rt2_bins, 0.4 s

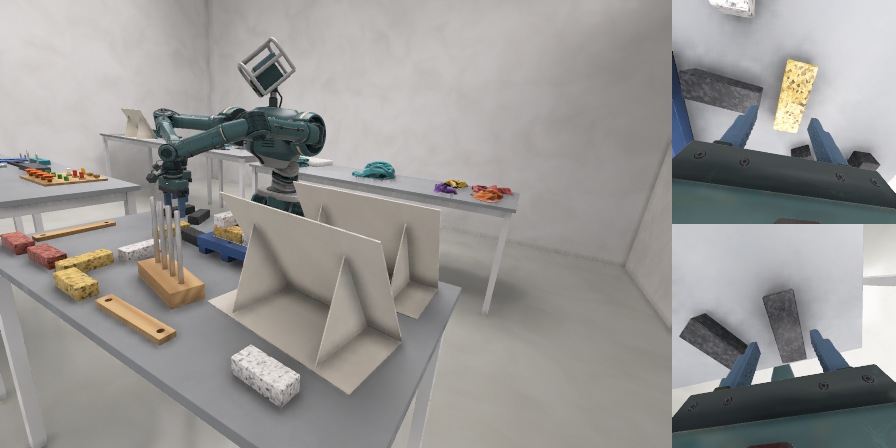R 358 -223 77, 1 0 -100, -4 -100 0, 70. L 520 -19 86, -1 1 -100, -6 -100 0, 70. Base. Camera 1220 1024 432, -84 -46 -29, -50 86 8

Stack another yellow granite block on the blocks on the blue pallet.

0 127 121 126 129 128 129 93 131 120 121 127 128 130 93 128 128 128
